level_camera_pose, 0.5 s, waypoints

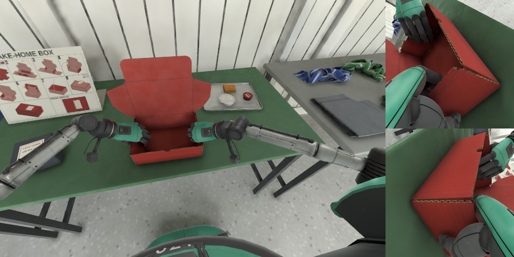R 33 528 394, -10 80 60, -99 0 -16, 4, tips 19 40 123, 20 58 124, 5 60 123, -13 59 121, -27 61 110. L -219 531 354, -2 96 27, -99 2 -16, 24, tips 15 -30 123, 21 -69 125, 4 -68 124, -13 -67 122, -28 -69 109. Base. Head -11 46. Camera 559, 1 77 64, 100 -2 0
R508632348490580560401500484004t500500500i500500500m500500500r500500500l500500500 L445633338498596527401502484024t500500500i500500500m500500500r500500500l500500500 B500500500 E500500

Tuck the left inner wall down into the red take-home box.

R508633348490580559401499484000t507525488i500487494m499497498r500497499 L446633339498596527401503485005t503473490i500516495m500505499r500502500l500502500
